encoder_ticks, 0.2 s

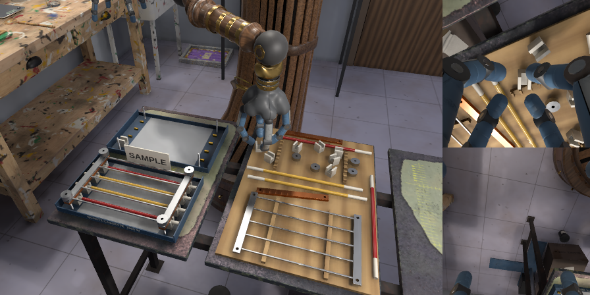R joints 84 65 -101 133 64 -100 -41, 462 -353 237, 0 0 -100, 0 100 0, 195, tips 0 -110 179, 109 0 179, 0 109 179, -109 0 179. L joints -31 57 109 113 -52 -88 -34, 464 495 90, 0 0 -100, -58 -82 0, 39, tips 0 30 179, 30 0 179, 0 -29 178, -29 0 179. Torso joints 489. Camera 1049 1027 730, -48 -59 -65, -77 63 -1
3007,2784,903,3562,2779,913,1580,195,0,-110,179,109,0,179,0,109,179,-109,0,179,1698,2698,3285,3336,1452,1044,1661,39,0,30,179,30,0,179,0,-29,178,-29,0,179,489

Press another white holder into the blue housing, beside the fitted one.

3008,2783,901,3560,2777,915,1579,195,0,-110,179,109,0,179,0,109,179,-109,0,179,1722,2684,3287,3332,1464,1042,1628,40,0,29,179,30,0,179,0,-29,178,-30,0,179,491
